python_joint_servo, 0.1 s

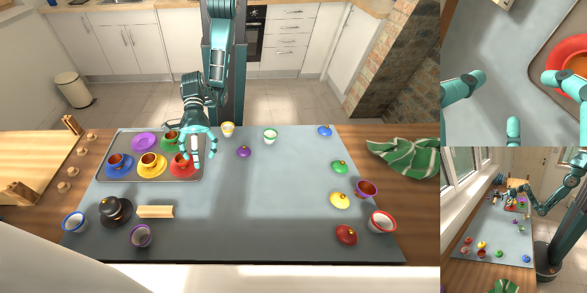R joints 19 15 125 21 -74 165, 551 -93 122, 47 2 -88, -88 -5 -47, 75, tips 0 -46 153, 40 23 152, -40 23 153. Torso joints 621. Base. Camera 947 -1 628, -66 -3 -75, -1 100 -4
arm.servo_j([0.328, 0.260, 2.182, 0.368, -1.299, 2.884])
arm.gripper.move(0.075)
arm.move_thumb(0.000, -0.046, 0.153)
arm.move_index(0.040, 0.023, 0.152)
arm.move_middle(-0.040, 0.023, 0.153)
torso.move(0.621)
base.move(0.000, 0.000, 0.000)

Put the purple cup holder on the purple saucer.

arm.servo_j([0.204, 0.261, 2.174, 0.355, -1.288, 2.901])
arm.gripper.move(0.076)
arm.move_thumb(0.000, -0.047, 0.153)
arm.move_index(0.040, 0.024, 0.152)
